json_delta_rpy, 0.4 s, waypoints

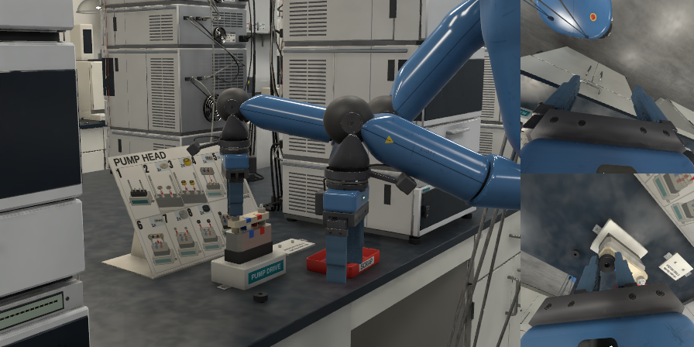R 597 -51 171, 0 0 -100, 50 -86 0, 29. L 264 287 182, 0 0 -100, 0 100 0, 94. Base. Camera 16 1274 506, 36 -92 -18, -93 -37 0

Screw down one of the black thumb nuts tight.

{"right": {"position": {"x": -0.6, "y": 0.5, "z": -2.5}, "rotation": {"roll": 0.0, "pitch": 0.1, "yaw": 43.9}, "grip": 0.47}, "left": {"position": {"x": 0.2, "y": 0.0, "z": 0.0}}, "base": {"forward": -0.1, "left": 0.4, "turn_left": 0.0}}
